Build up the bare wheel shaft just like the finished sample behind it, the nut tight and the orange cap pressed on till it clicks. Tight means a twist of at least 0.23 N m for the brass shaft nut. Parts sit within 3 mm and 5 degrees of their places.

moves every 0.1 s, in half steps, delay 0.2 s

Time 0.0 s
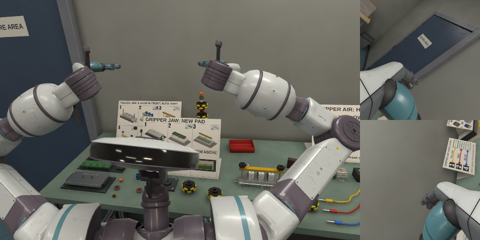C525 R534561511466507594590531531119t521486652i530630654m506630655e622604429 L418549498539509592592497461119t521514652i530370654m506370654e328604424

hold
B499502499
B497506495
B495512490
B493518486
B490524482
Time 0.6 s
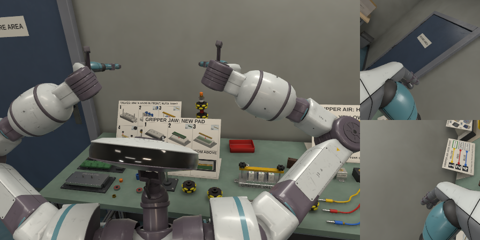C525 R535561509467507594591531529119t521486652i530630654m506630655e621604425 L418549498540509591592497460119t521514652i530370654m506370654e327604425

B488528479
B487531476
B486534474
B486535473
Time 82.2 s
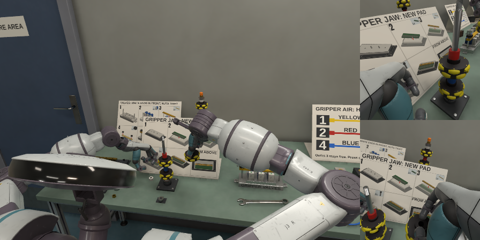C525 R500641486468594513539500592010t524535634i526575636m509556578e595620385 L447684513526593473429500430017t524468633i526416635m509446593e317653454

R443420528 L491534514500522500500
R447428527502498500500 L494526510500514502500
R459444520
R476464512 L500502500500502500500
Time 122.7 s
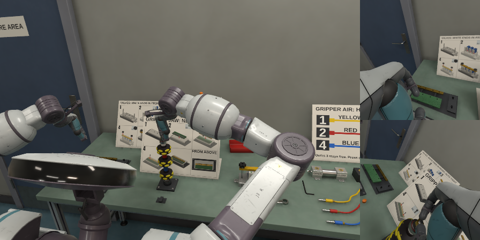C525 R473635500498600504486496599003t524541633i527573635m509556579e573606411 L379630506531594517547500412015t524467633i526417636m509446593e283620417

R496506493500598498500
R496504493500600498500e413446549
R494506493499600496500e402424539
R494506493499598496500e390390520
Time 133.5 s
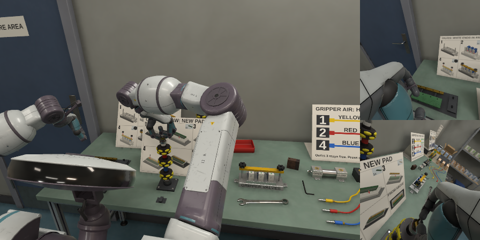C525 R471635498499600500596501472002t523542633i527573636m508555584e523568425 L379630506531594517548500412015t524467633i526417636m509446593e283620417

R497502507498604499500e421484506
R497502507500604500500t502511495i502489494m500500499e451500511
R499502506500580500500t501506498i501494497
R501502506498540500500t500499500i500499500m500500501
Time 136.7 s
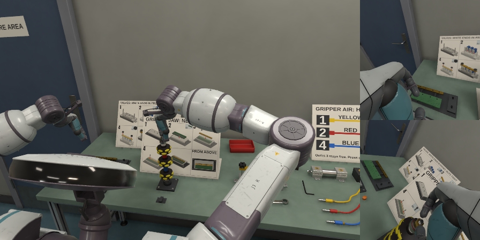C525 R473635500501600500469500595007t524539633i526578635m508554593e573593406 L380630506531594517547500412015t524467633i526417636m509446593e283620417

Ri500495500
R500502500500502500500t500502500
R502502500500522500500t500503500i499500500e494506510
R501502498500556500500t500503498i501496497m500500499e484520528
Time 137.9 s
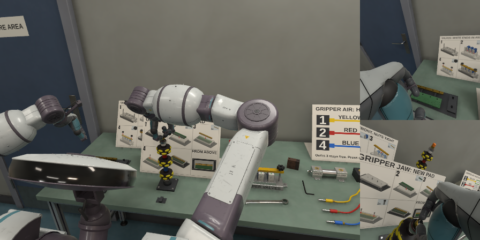C525 R473635498498600500585502553002t524541633i527572636m508554586e547581421 L379630506531594517547500412015t524467633i526417636m509446593e283620417

R494502501497606497500t502509496i502491496m500501498e387444518
R495502503500604498500e392450511
R495502503500604498500e394454504
R495502505498604499500t502510496i502489495m500500498e400464505
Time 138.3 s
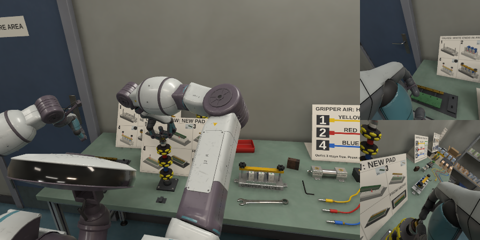C525 R472635498499600501597501478002t524542633i527573636m508555584e525569425 L379630506531594517548500412015t524467633i526417636m509446593e283620417

R496502507498604500500e417478507
R497502507500604500500t502511495i502488494e445496509
R499502506500590500500t501507497i501492496
R501502506498552500500t500502499i500498499m500500501
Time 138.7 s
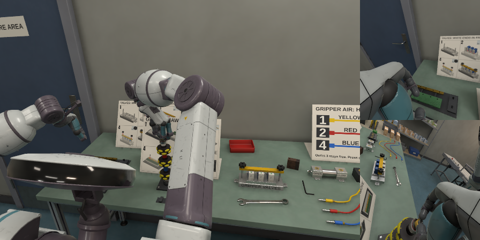C525 R470635498500600501553501415002t524542633i528573636m508555582e508564426 L379630506531594517547500412015t524467633i526417636m509446593e283620417

R503502505498518500500t500499500i500501500
hold
Rt500498500i500501500
Rt500498500i500501500
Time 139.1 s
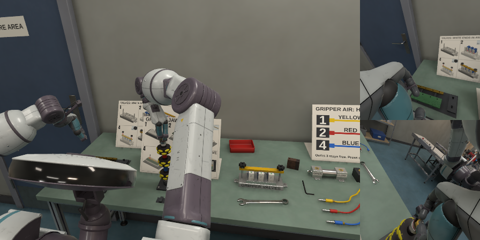C525 R471635499500600500531500405003t524541633i527574636m508555583e508566427 L379630506531594517547500412015t524467633i526417636m509446593e283620417

Rt500496500i499504500
Rt501495500i499508499m500499504
Rt501497500i499506499m500499506
Rt500499500i499502499m500500507
R500500498500482500500m500500505e494490493
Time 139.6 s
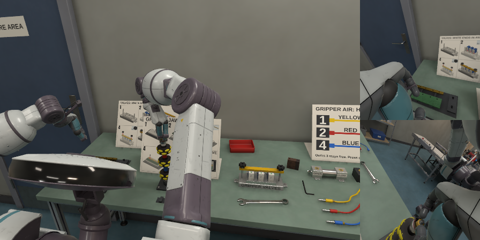C525 R471635499500600500531500405010t524537633i527580636m508554585e508566427 L379630506531594517547500412015t524467633i526417636m509446593e283620417

R501500498500440500500m500500504
R501500498500408500500e517486486
R501498496500398500500e546496487
R503498497502396500500e562498483
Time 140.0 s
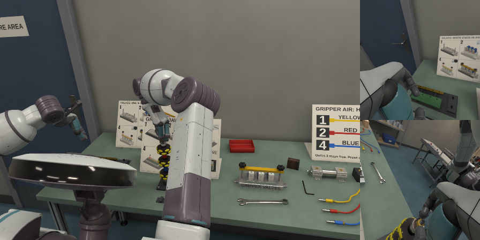C525 R471636499499600499558500419010t524536633i526581635m508554592e509564426 L379630506531594517547500412015t524467633i526417636m509446593e283620417

R506498499504396499500
R504498499501396498500
R502496500501396498500e588506471
R502498500502396500500
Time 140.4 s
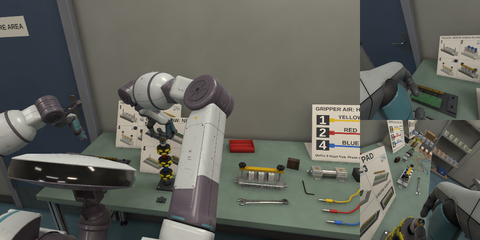C525 R472636499499600499599500483010t524536633i526581635m508554593e522562421 L379631506531594517547500412015t524467633i526417636m509446593e283620417

R507502503502396501500e616540471
R505500503500396502500e629578482
R505500503500396502500e627590480
R505500505502398501500
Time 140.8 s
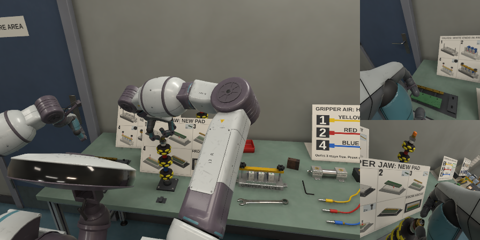C525 R472635499501600499581500558010t524536633i526581635m508554593e546572416 L379630506531593517547500412015t524467633i526417636m509446593e283620417

R505500503501396504500
R502498501501398504500e589566460
R503498503501406504500
R501500504501418504500t500501500i500498500
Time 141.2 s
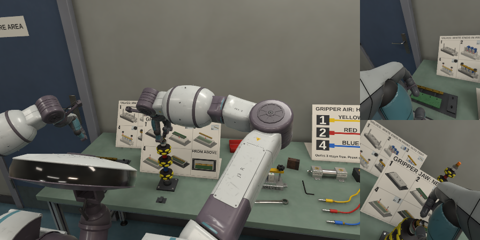C525 R472635499501600499516501599010t524537633i526581635m508554593e566586409 L379630506531594517547500412015t524467633i526417636m509446593e283620417

R501502504501450504500t500504500i501495500
hold
Rt500503500i501495500
Rt500502500i500495500
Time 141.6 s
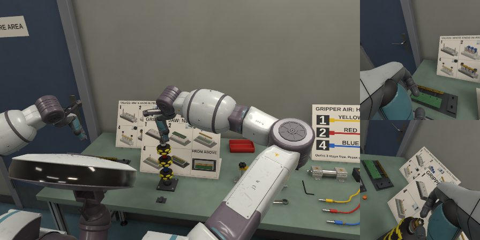C525 R472635500501600501468500595007t524539633i526577635m508554593e573595407 L380631506531594517547500412015t524467633i526417636m509446593e283620417

R502500500498502500500t500502500
R502502500500508500500t500503500i499500500
R502502500500538500500t500499500e490514519
R501502498500570500500t501502498i501496498m500500499e474516537
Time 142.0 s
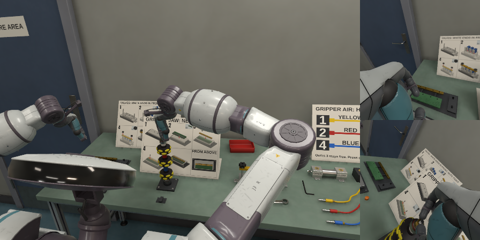C525 R472635500500600500470500595002t524541633i527574636m508554593e573594407 L379630506531594517547500412015t524467633i526417636m509446593e283620417

R500502498500590500500m500500497
R497502497500600500500
R495500495500604498500t500504499m500500497
R495500497500604498500t500505499i500496499m500500497e403438543
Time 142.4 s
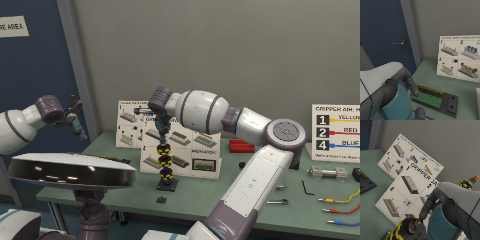C525 R473635499499600500523501597003t525540633i527573635m508554591e564592414 L379630506531594517547500412015t524467633i526417636m509446593e283620417

R493500497499604496500e397440541
R493502497499604496500t501506498i501495498m500500498e391442536
R494502499499604496500e389438526
R494502501499604496500t501507497i501493497m500500498e387434516
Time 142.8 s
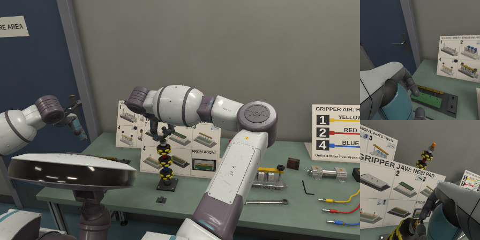C525 R472635499498600500585502553002t524541633i527573635m508554587e544580423 L379630506531594517547500412015t524467633i526417636m509446593e283620417

R494502501499604496500e386440513
R495502503498604499500t502508497i502492497m500500498e392448505
R495502503498604500500e398458503
R495502505500604500500t502509496i502491496m500501498e411470505
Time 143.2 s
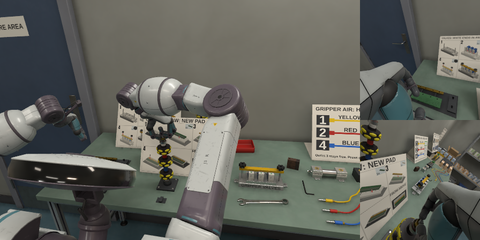C525 R472635498499600501597501477002t524541633i527573635m508554585e522568425 L379630506531594517548500412015t524467633i526417636m509446593e283620417

R497502507500604500500e430486508
R499502506498602500500
R499500506498572500500t500504498i500496498
R503500505498532500500t499500500i500501500m500499501
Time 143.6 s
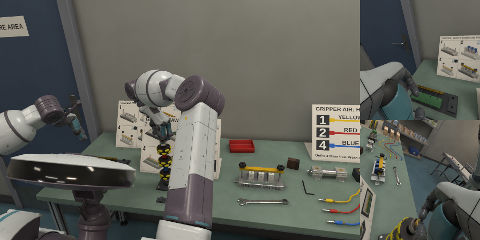C525 R470635498500600501553501415003t524541633i528573636m508555583e508565427 L379630506531594517548500412015t524467633i526417636m509446593e283620417

Rt500499500
R500502502500502500500t501498500e496498499
R498502500t501498500i500501500
Rt500497500i500502500
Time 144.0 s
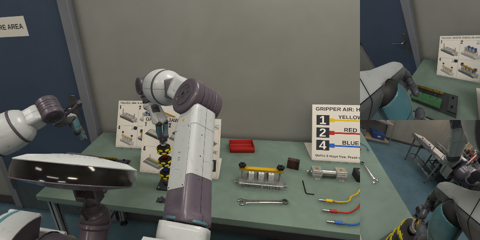C525 R471635499500600500531500405003t523541633i527574636m509554584e508566428 L379630506531594517547500412015t524467633i526417636m509446593e283620417

Rt500495500i499507500m500500501
Rt500497500i499506500m500500505
Ri499503499m500500506
R500500500500492500500m500500506
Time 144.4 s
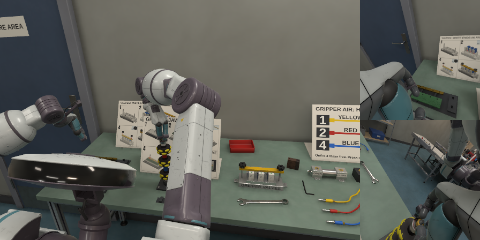C525 R471636499500600500531500405010t524537633i527579636m508554585e508566427 L379630506531594517547500412015t524467633i526417636m509446593e283620417

R502500500500452500500m500500504e493486489
R501500498500410500500
R499498496500390500500e514464470
R503496495502386500500
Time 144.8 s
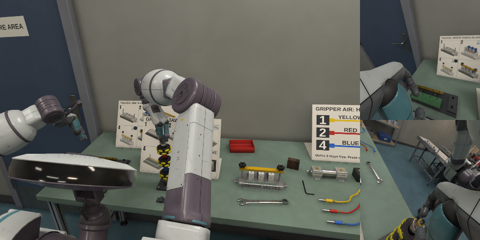C525 R471636499500600500553500415011t524536633i526580635m508554592e508563426 L379631506531594517547500412015t524467633i526417636m509446593e283620417

R505498497501388498500e566482468
R506498499501390498500e603520482
R505500503502388500500
R507500503502386501500e620526468
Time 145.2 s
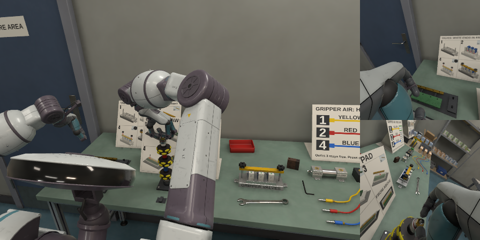C525 R471636498500600499599500484011t524536633i526580635m508554592e521561420 L379630506531593517547500412015t524467633i526417636m509446593e283620417

R504498499502386501500e628544468
R504498501502386501500
R505500503502388501500
R503500503500390502500e611556455
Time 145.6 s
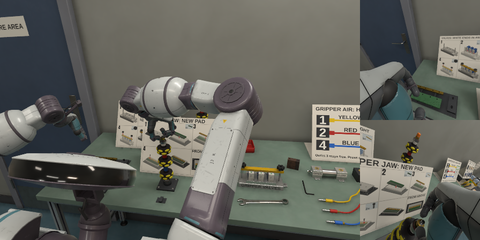C525 R472636499500600499577500564011t524536633i526580635m508554592e547569413 L379630506531594517547500412015t524467633i526417636m509446593e283620417

R503500503500398502500
R501498504501406504500
R501500504501412504500e567566478
R503502503501416504500
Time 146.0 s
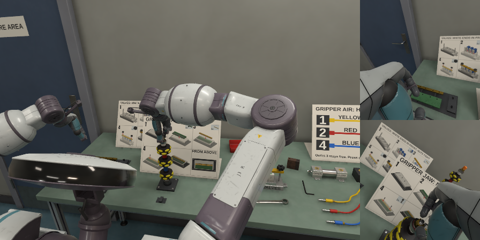C525 R472635499502600499508501600011t524536633i526580635m508554592e566582406 L379630506531594517547500412015t524467633i526417636m509446593e283620417

R500500502499420504500
R500500502499434504500t500502500i500498500
R501500504501466504500t500504500i500496500
Rt500504500
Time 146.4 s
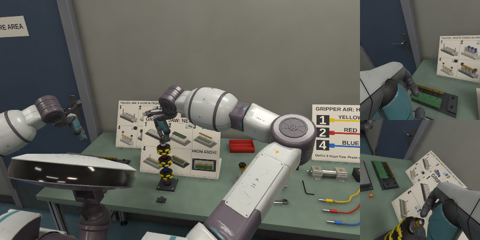C525 R472635500501600500449500586011t524536633i526580635m508554592e574595405 L379630506531594517547500412015t524467633i526417636m509446593e283620417

Rt500503500i500496500
Rt500502500i500496500
R500500500498502500500t500502500i500496500
R502500500498514500500t500503500i500497500
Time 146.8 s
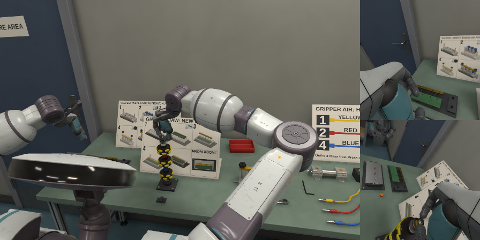C525 R472635500500600501442499581004t524540633i527575635m509554592e575596406 L379630506531594517547500412015t524467633i526417636m509446593e283620417

R502500500500544500500t501500500i500501500e489458488
R501500498500568500500t500502498i500497498m500500499e482456494
R499500496500580500500m500500498e476494522
R500502498502588500500t500502499i501496499m500500497e469530551
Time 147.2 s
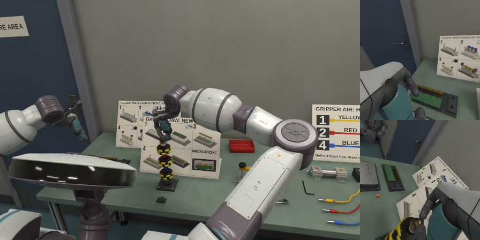C525 R473635500499600500461500592003t524541633i527574635m509554592e573590405 L379630506531594517547500412015t524467633i526417636m509446593e283620417

R500502498501594498500t501503499i501495498m500500497e452512557
R500502498500602498500t501504499m500500497
R497502497500608498500t501506498i501495498m500500497
R495502497499612496500
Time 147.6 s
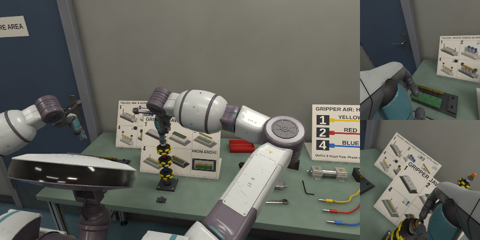C525 R473635499498600500527501596003t524540633i527573635m509554589e563591415 L380630506531594517547500412015t524467633i526417636m509446593e283620417

R495502497499612496500t501507497m500500498e391454550
R494504499497612497500e379422528
R494504499497614497500t502508497i501493498m500500498e369406512
R494502501497616497500e378430512
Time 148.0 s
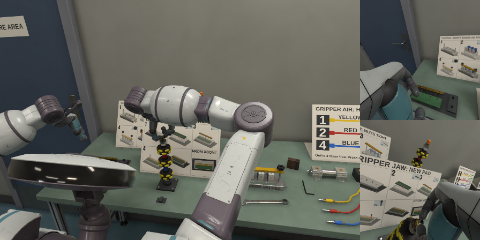C525 R472635498498600501590502544003t523541633i527574635m509554586e541579424 L379630506531594517547500412015t524467633i526417636m509446593e283620417

R495502503498614499500t502509496i501492497m500501498e383448511
R497504505498614499500e390454503
R497502505498614499500t502510496i501491496m500500498e402468504
R497502507498614500500e428488509
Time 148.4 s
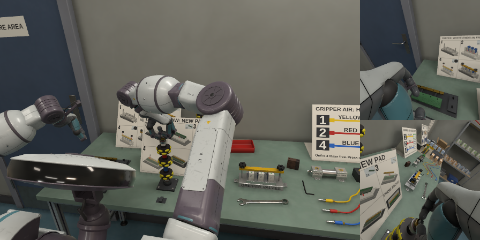C525 R471635498499600501592501460003t523541633i527574635m509555584e517566425 L379630506531594517547500412015t524467633i526417636m509446593e283620417

R497502507500606500500t502508497i501493497m500500499
R501502506500566500500t501502499i501497499m500500501
R503502503499524502500t500499500i500500499
Rt500498500
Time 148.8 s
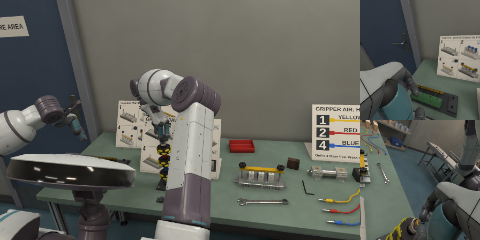C525 R471635499501600501536500407003t523541634i527574636m509555582e508565427 L379630506531594517547500412015t524467633i526417636m509446593e283620417

Ri500501500
Rt500498500i500502500
R498502500500500500500t500496500i499504500
Ri499505500
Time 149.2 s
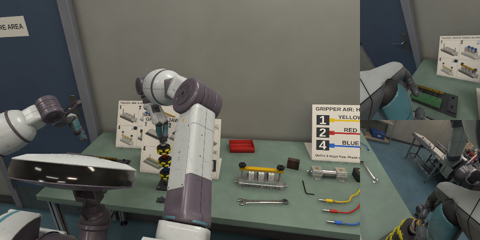C525 R471636499500600500531500405005t523540633i527575635m509555583e509566427 L379630506531594517547500412015t524467633i526417636m509446593e283620417

R500500500m500500503
R500500500500492500500t501499500m500500506
R501500498500452500500t501500500m500500507e489484490
R501500498500410500500m500500505
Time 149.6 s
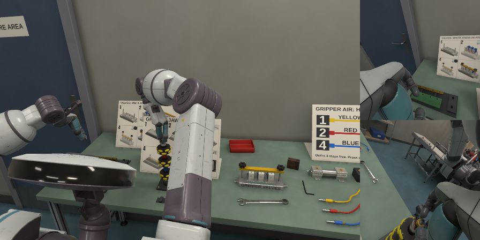C525 R471636499500600500532500405011t523536633i526580635m509554585e508566427 L379630506531594517547500412015t524467633i526417636m509446593e283620417

R499498496500390498500m500500503e511464469
R501496496501386498500m500500502
R505498497501386498500e566482468
R508498498501388498500e607520483
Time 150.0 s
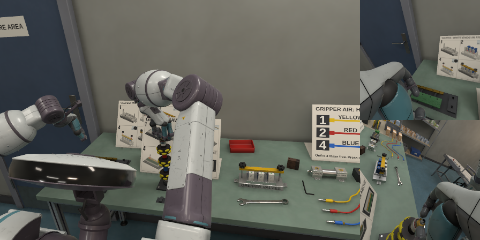C525 R471636499499600499584500445011t524536633i526580635m509554592e511559422 L379630506531594517547500412015t524467633i526417636m509446593e283620417

R507500503502388500500
R507500503500386502500e618528468
R502498500500386502500e628544466
R504498501502386501500
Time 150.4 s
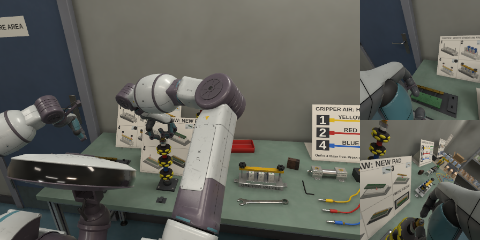C525 R472636499500600499596500527011t524536633i526580635m509554593e534564417 L380631506531594517547500412015t524467633i526417636m509446593e283620417

R505500503502386501500
R505500503502392501500t500501500i500499500e611558455
R503500503503428503500t500504500i501495500
R502500501501472504500t500505500e539536493
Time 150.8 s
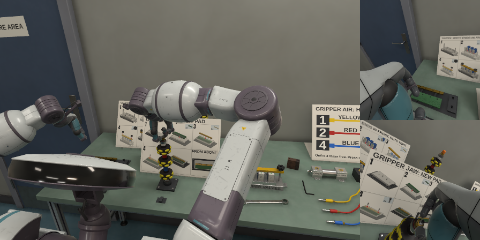C525 R472636499502600499543500590011t524536633i526580635m509554593e558575408 L379630506531594517547500412015t524467633i526417636m509446593e283621417

Ri501495500e518530506
Ri500495500e510524508
R500500500500502502500t500502500e506522509
R502500500500506502500t500500499i500498499e503522512
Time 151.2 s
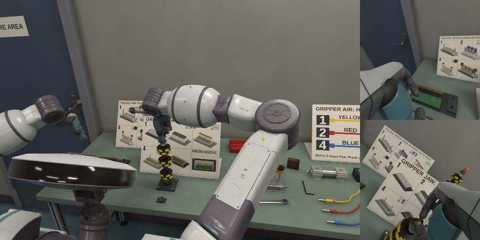C525 R472636499500600500522500598003t524541633i527574635m509554593e563581408 L379631506531594517547500412015t524467633i526417636m509446593e283620417

R501502498500538500500t500501498m500500498e476508528
R500502498500582500500t500504498i501495498m500500496
R493502497500606500500i501496499
R491502498500614498500t501505499m500500497e386452549
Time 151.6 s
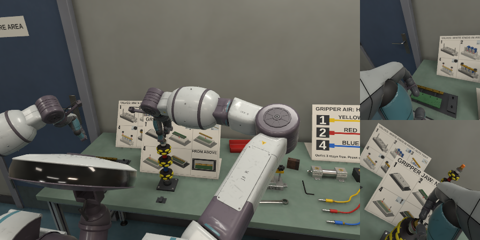C525 R473635499499600500542501591002t524541633i527573635m509554591e558582414 L380630506531594517547500412015t524467633i526417636m509446593e283620417

R492502500499616496500i501496498m500500498e379452545
R492502500497614497500t502505498i501495497m500500498e383464542
R492502502497614497500t502506498i501494497m500500498e386464531
R493502504497616497500e383456517
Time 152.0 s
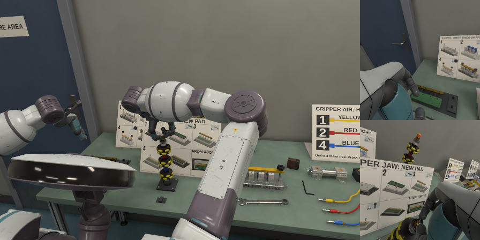C525 R472636498498600501596501528002t523541633i527573636m509554588e536573423 L379630506531594517547500412015t524467633i526417636m509446593e283620417

R495502503498616499500t502507498i501492497m500500498e384452507
R495502505500614498500e396464504
R497502507500614498500t502508497i501491496m500500498e420484509
R497502507498612500500t502507497i502492496e456504512
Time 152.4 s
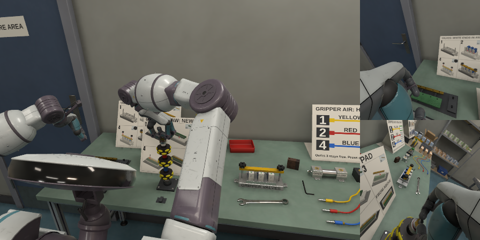C525 R471636498499600500584501445002t523542633i527573636m509555585e513564425 L379630506531594517548500412015t524467633i526417636m509446593e283620417

R499502506498576500500t501503499i501497499m500501500
R501502506500530500500t500499500i500500499m500500501
R503502503500508500500i500501500
R500502502500500500500t500498500i500501500
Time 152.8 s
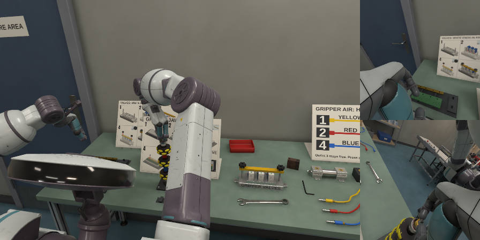C525 R470636499500600500533500405002t523542633i527573636m509555584e507565427 L379630506531594517547500412015t524467633i526417636m509446593e283620417

R500500502500464500500t500498500
R501500498498422500500t500497500i499503500
R501500496500400500500t500495500i499507499m500500502
R501500498501396498500i499507499m500500505e552496484
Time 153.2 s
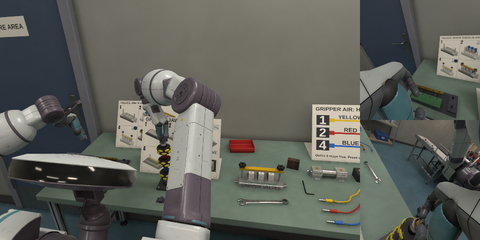C525 R471636499500600500549500413004t523540633i527575636m509555585e508564426 L379631506531594517547500412015t524467633i526417636m509446593e283620417

R503496497501396498500t500498500i499503499m500500506
R506498501502396500500t501500500m500500505
R504498499502396500500i500499500e579494467
R504498499502396500500m500500502e598518473
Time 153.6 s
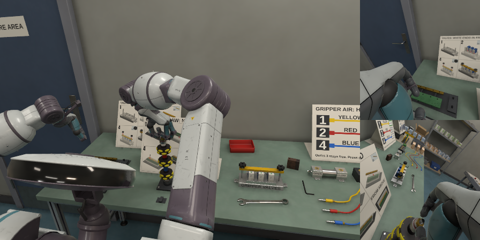C525 R471636499500600499596500472011t523536633i526581635m509554590e520563422 L379630506531594517547500412015t524467633i526417636m509446593e283620417

R504498501502396500500
R504500501500396500500e617550474
R502500501500396502500e630586484
R505502503500396502500
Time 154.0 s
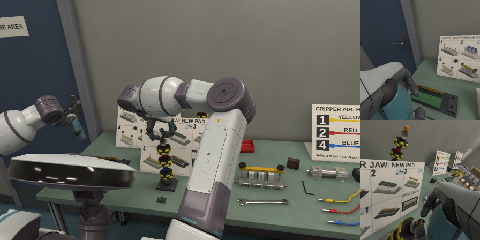C525 R472636499501600499588500548011t524536633i526581635m509554593e542569416 L379630506531594517547500412015t524467633i526417636m509446593e283620417

R505502505500396502500
R502498501501396504500
R502500501501402504500
R503500503501408504500
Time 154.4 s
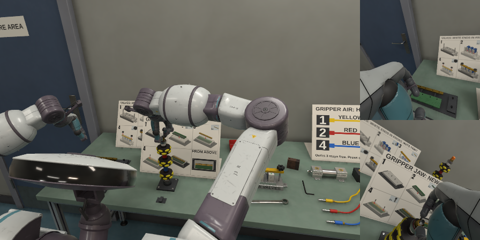C525 R472636499502600499528501596011t524536633i526581635m509554593e564585410 L379630506531594517547500412015t524467633i526417636m509446593e283620417

R501500504501428504500t500502500i500497500e541548484
R501500504501464504500t500504500i501495500
hold
R498500499500502502500i501495500
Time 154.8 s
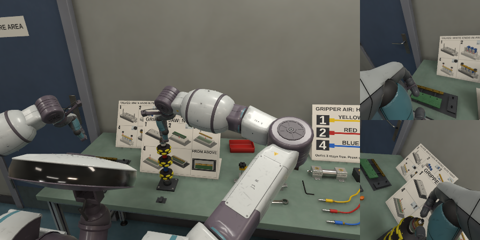C525 R473636500501600500470500595009t524537633i526579635m509554593e573594407 L380630506531594517547500412015t524467633i526417636m509446593e283620417

Rt500502500i500496500
Rt500502500i500496500
R502500500500518500500t500503500i499500500e496510509
R501502498500552500500t500500499i500498499e485526530
